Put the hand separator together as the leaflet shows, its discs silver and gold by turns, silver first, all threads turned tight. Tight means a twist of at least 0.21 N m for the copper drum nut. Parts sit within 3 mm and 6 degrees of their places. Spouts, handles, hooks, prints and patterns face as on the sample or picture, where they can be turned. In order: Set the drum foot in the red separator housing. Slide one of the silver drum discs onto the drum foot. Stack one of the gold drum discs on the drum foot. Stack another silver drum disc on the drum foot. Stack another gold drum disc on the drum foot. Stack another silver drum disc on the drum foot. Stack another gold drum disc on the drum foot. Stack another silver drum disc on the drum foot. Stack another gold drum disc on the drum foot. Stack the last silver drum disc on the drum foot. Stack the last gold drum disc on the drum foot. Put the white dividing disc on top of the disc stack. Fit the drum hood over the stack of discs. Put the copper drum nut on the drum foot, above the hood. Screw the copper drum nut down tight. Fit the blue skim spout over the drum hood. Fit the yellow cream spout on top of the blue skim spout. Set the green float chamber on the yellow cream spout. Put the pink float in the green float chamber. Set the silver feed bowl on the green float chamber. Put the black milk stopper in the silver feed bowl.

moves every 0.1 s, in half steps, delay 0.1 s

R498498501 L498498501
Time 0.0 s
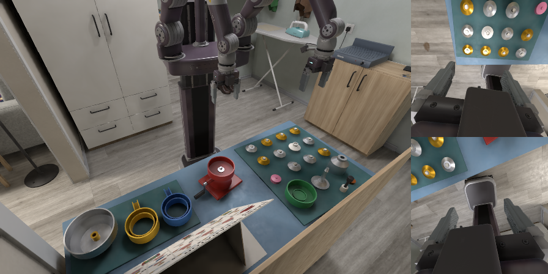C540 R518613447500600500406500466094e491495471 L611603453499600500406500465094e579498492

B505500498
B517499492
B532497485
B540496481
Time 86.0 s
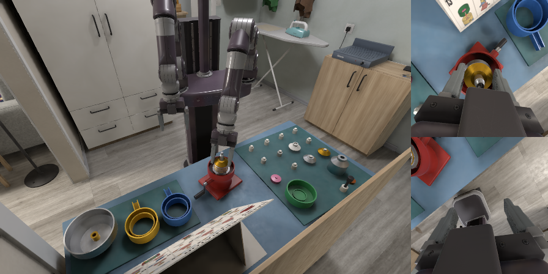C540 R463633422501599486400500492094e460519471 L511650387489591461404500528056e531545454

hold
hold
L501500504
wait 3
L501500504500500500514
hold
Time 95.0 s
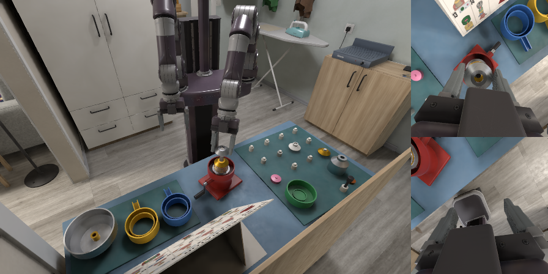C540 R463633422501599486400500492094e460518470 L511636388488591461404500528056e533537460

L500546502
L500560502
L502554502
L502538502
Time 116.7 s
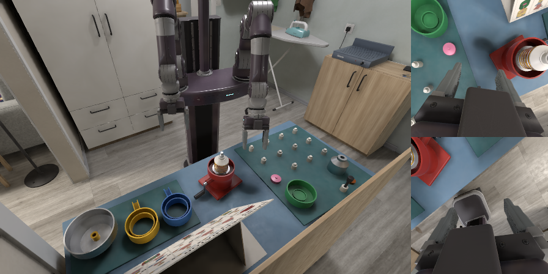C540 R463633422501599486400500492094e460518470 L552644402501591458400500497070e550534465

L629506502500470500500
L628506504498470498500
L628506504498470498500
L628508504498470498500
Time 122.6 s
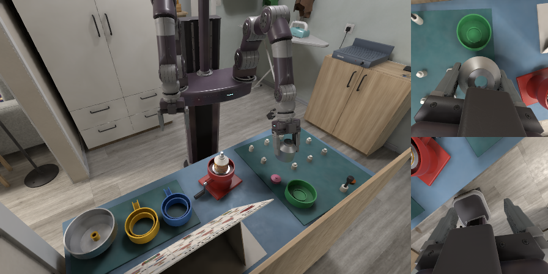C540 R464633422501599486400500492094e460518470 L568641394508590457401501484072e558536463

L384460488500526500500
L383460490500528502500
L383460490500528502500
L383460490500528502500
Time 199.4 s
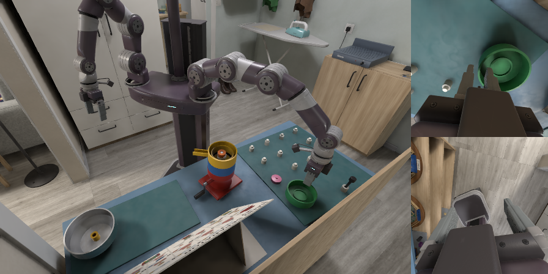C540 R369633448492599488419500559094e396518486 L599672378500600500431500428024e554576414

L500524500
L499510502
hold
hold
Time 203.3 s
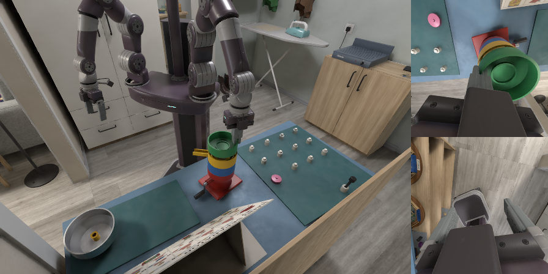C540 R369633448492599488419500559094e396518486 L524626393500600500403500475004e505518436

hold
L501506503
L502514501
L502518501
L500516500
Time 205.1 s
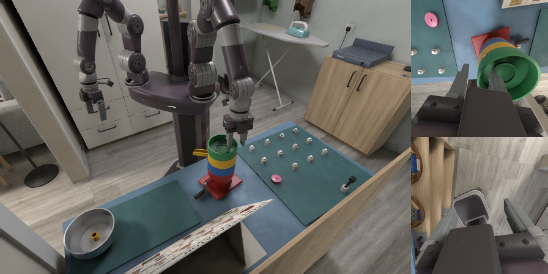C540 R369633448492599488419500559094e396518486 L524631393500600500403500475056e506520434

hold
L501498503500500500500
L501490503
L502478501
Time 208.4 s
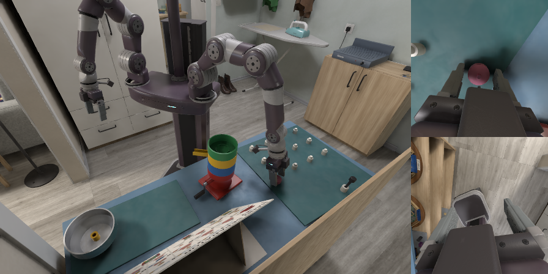C540 R369633448492599488419500559094e396518486 L573679389518597484433500426059e542559417

L499498502
hold
L499498502500500500481
hold
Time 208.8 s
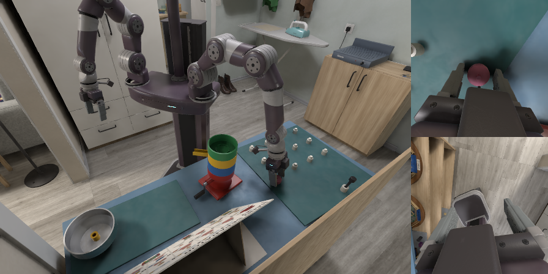C540 R369633448492599488419500559094e396518486 L573679389518597484433500426054e542559417

hold
hold
L499496502
L499486502
L497470501
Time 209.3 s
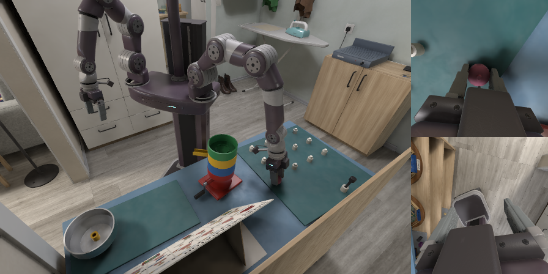C540 R369633448491599488419500559094e396518486 L573678389518597484433500426042e542558417

L495442501
L492416502500502500500
L483398501500504500500
L471392501500506500500
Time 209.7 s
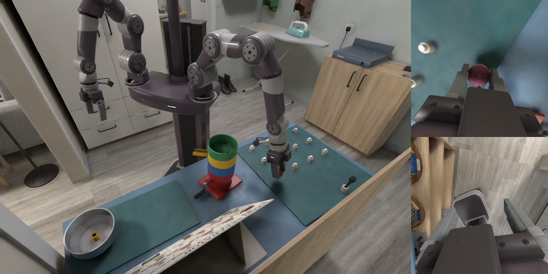C540 R369633448491599488419500559094e396518486 L570660389518597483431500427042e536545422

L458392500500508500500
L446396500502510501500
L434404500502512501500
L425412501502516501500
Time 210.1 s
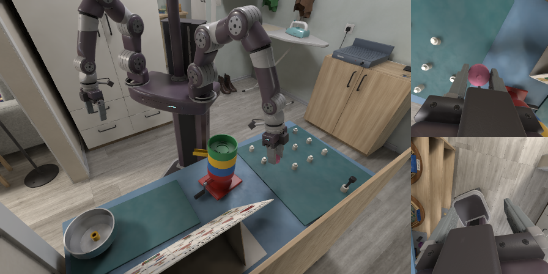C540 R369633448491599488419500559094e396518486 L561642389517597482427500432042e523529429

L415420502502520501500
L408426500501522503500
L404430500501524503500
L400434500501526503500
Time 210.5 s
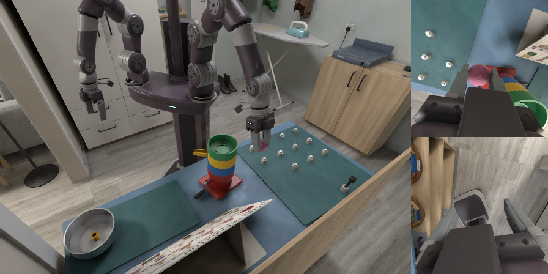C540 R369633448491599488419500559094e396518486 L543626389514597480417501444042e509518439

L395446499499530502500
L391462499499534502500
L395486499501536503500
L405506498501532503500
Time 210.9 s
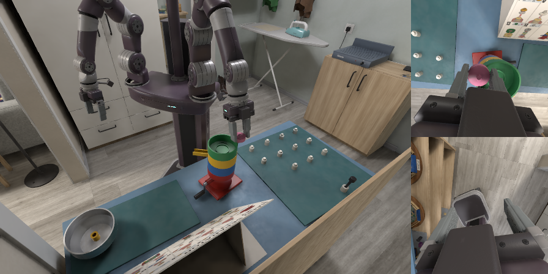C540 R369633448492599488419500559094e396518486 L520619389509597477406501466042e498514448

L430516500501524503500
L455516501501516503500
L478510501
hold
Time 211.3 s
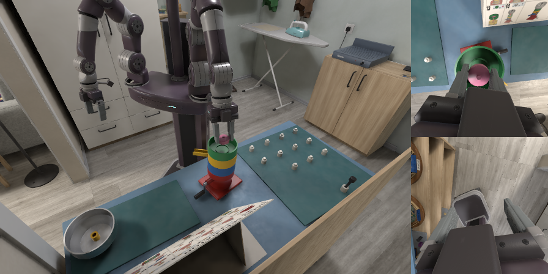C540 R369633448492599488419500559094e396518486 L512621389506597477403500475042e497514448

hold
hold
L500506500
L500516500
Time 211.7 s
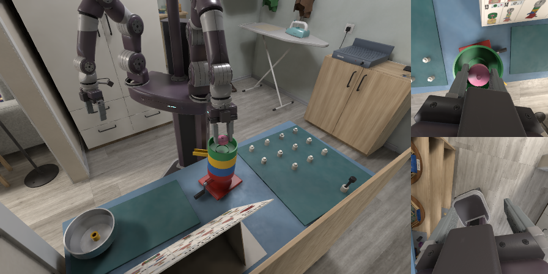C540 R369633448492599488419500559094e396518486 L512622389506597477403500475042e497514448

L500532500
L500542500
L499536502
L499524502
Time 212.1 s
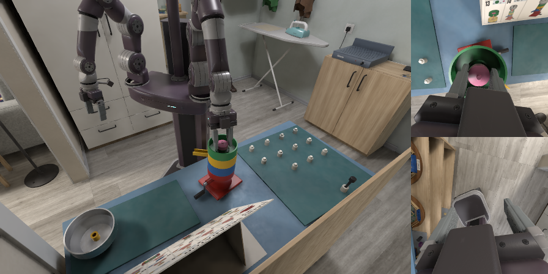C540 R369633448492599488419500559094e396518486 L512629389506597477403500475042e498517442

hold
hold
L502498501
hold
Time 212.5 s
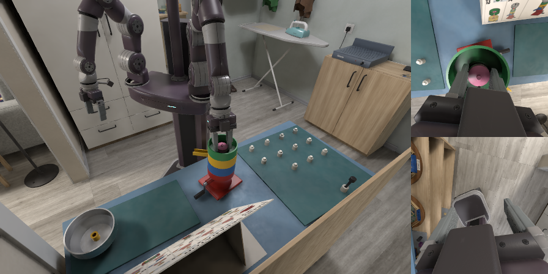C540 R369633448492599488419500559094e396518486 L512631389506597477403500475042e498518441

L500500500
L499500502500500500512
hold
hold
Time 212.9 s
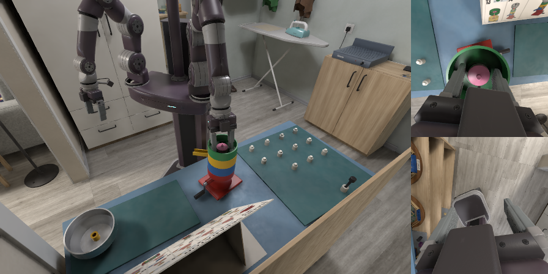C540 R369633448492599488419500559094e396518486 L512631389506597477403500475054e499518441

L500498500
L500496500
L500486500
L497472498500502500500
L482450487498508499500
L464440471498516499500
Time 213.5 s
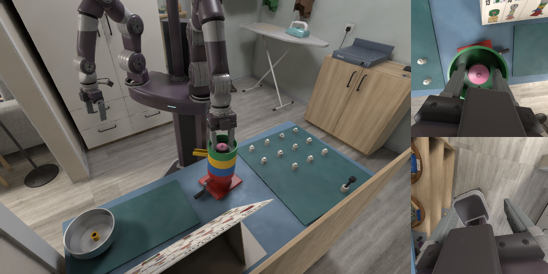C540 R369633448492599488419500559094e396518486 L511625387505597476403500478054e497516444

L441460450498522499500
L424490433497528501500
L416512423497530501500
L412522421497530501500
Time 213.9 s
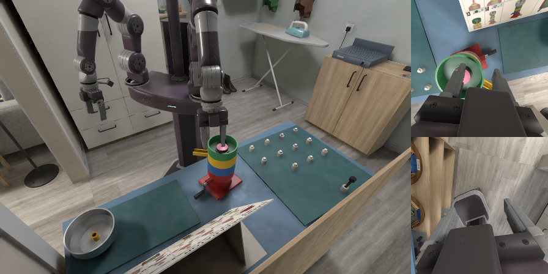C540 R369633448492599488419500559094e396518486 L499621377502597474400501493054e494516439

L411524423496528502500
L412524425495526501500
L410524429493522503500
L407524434493522503500
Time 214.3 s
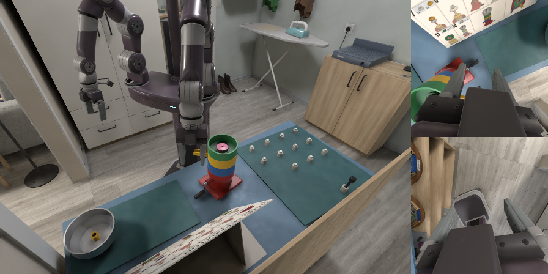C540 R369633448492599488419500559094e396518486 L479626359497596472401501513054e488523425

L405524437495522504500
L403524441496522502500
L399524446495520501500
L396524451493520503500
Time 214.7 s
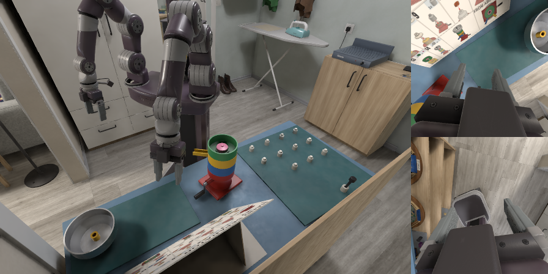C540 R369633448492599488419500559094e396518486 L459631346492595471404501528054e479531414

L392524458495520504500
L392522462495520504500
L390524466496520502500
L389524470496518502500
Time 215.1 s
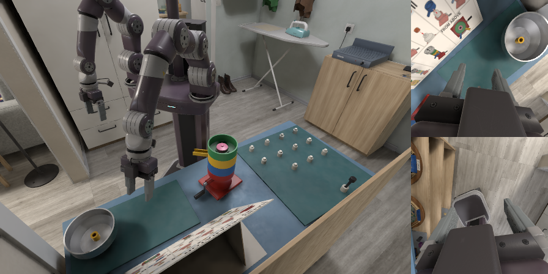C540 R369633448492599488419500559094e396518486 L437636338487595470409500541054e468541407

L388524472495518504500
L390524473495516504500
L392530474495516504500
L398540475495514504500
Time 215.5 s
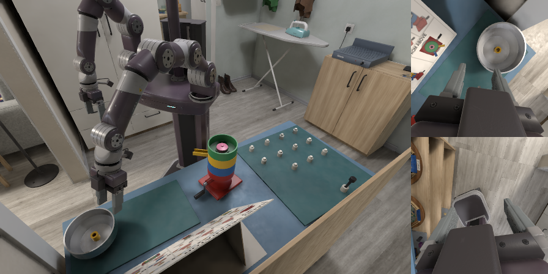C540 R368633448492599488419500559094e397518486 L417641333483594470413500550054e456555402

L421558480496512502500
L447570487496508502500
L474560493
L491542499
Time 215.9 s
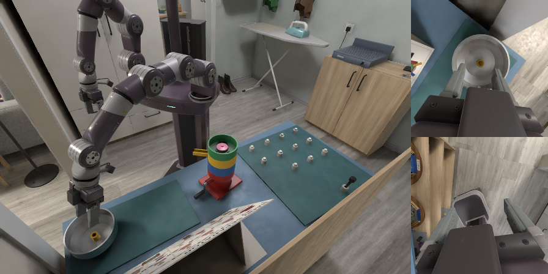C540 R368633448492599488419500559094e397518487 L402654329480593470417500556054e449571399

L499520502
hold
hold
hold
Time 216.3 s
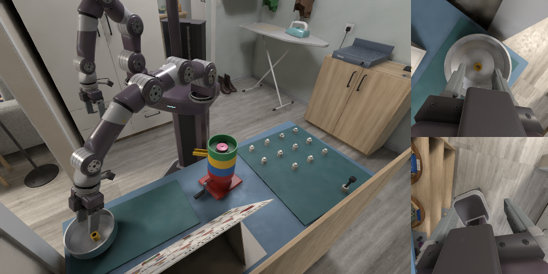C540 R368633448492599488419500559094e397518486 L401657329479593469417500556054e449573398

hold
hold
L504498500
hold
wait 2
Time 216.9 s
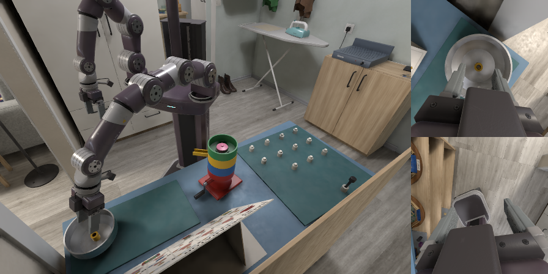C540 R368633448492599488419500559094e397518486 L402657328479593469417500556054e449573398

L500508500500500500490
L498520499
L497542498
L495558497
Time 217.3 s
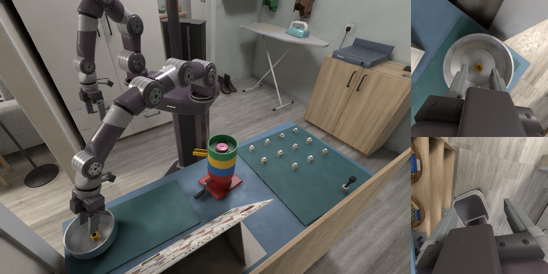C540 R368633448492599488419500559094e397518486 L401661328479593469417500556044e449578398

L498568499
L501562498e497554493
L502548501
L502530501
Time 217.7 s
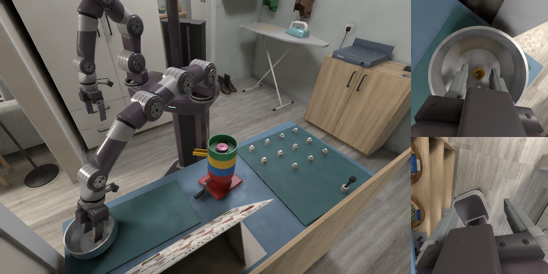C540 R368633448492599488419500559094e397518487 L401675327479593469417500556044e448589396

L502512501
hold
hold
hold
L501498503500500500468
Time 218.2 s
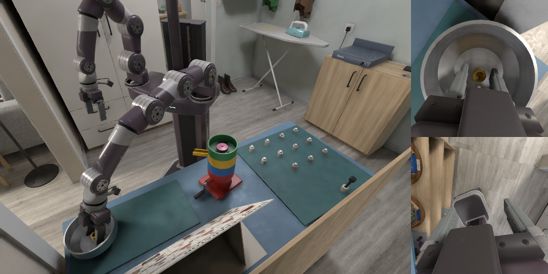C540 R368633448492599488419500559094e397518487 L401676327479593469417500556044e448591396

hold
hold
hold
L502490501
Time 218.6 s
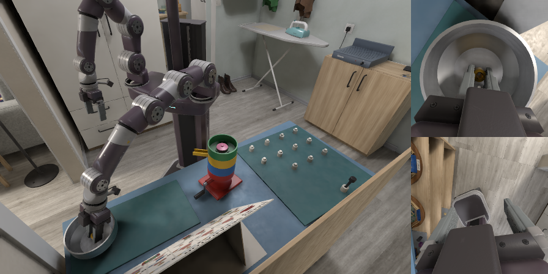C540 R368633448492599488419500559094e397518487 L401676327479593469417500556022e448591397

L502478501
L512458507
L532442520500498500500
L556430532500494500500
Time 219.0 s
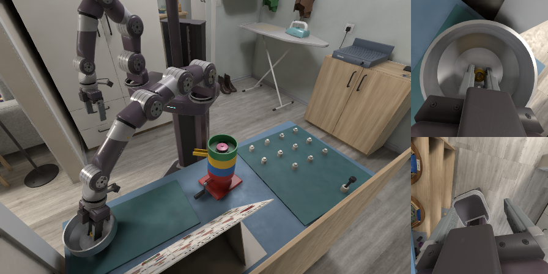C540 R368633448492599488419500559094e397518487 L405668330479593468417500555022e449580397

L576432544500492500500
L588438549501492498500
L593440552503490499500
L591440551503488499500
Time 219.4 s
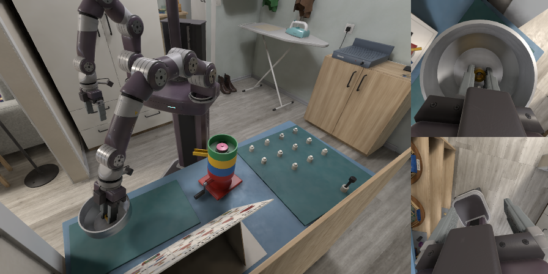C540 R368633448492599488419500559094e397518487 L422655339481592467413500550022e457556401

L591440551501488498500
L591442551501488498500
L591442551501488498500
L593440552503486499500
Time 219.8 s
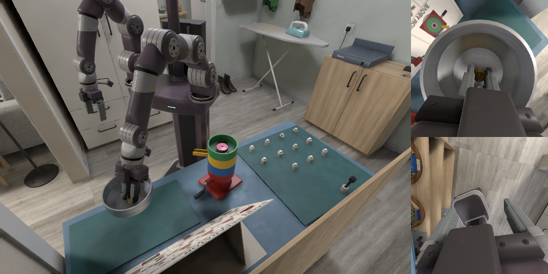C540 R368633448492599488419500559094e397518487 L438645348484592465410500543022e467539409

L593440552503484499500
L591440551501484498500
L593442552501484498500
L593442552500482500500
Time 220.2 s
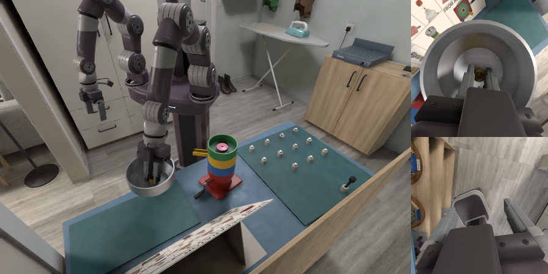C540 R369633448492599488419500559094e397518487 L459632360488593464405500532022e478526421

L593440552500480500500
L593442552501478498500
L595444551503476499500
L597450552501472498500
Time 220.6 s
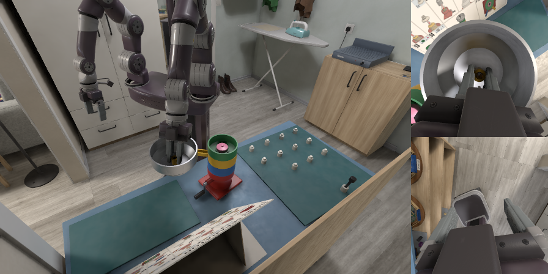C540 R369633448492599488419500559094e397518487 L475622369492593463402499519022e488517436

L601458554501470498500
L604472556501468498500
L606484557501464498500
L602496555501462498500
